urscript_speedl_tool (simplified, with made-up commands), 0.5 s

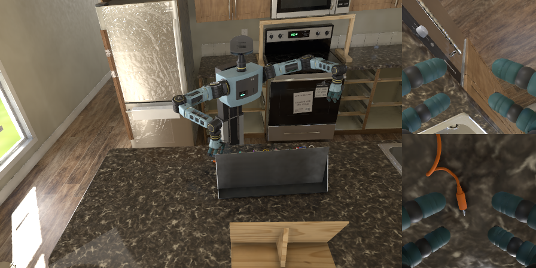R 6 1082 1420, 0 100 0, -52 0 -85, 36, tips 19 -26 111, 19 26 110, -19 25 111, -19 -26 110. L 802 926 1724, -1 100 0, 63 0 78, 35, tips 19 26 110, 19 -26 110, -19 -25 110, -19 26 111. Base. Camera 1146, -5 54 84, 100 8 0

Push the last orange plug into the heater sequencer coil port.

right: speedl(in_tool([0.001, -0.009, 0.038, 0.01, 0.01, -0.11]), a=5)
right: rq_move(173)
right: set_thumb([0.000, 0.000, 0.000])
right: set_index([0.000, 0.000, 0.000])
right: set_middle([0.000, 0.000, 0.000])
right: set_ring([0.000, 0.000, 0.000])
left: speedl(in_tool([0.000, 0.000, 0.000, 0.00, 0.00, 0.00]), a=5)
left: rq_move(175)
left: set_thumb([0.000, 0.000, 0.000])
left: set_index([0.000, 0.000, 0.000])
left: set_middle([0.000, 0.000, 0.000])
left: set_ring([0.000, 0.000, 0.000])
set_base([0.000, 0.000, 0.000])
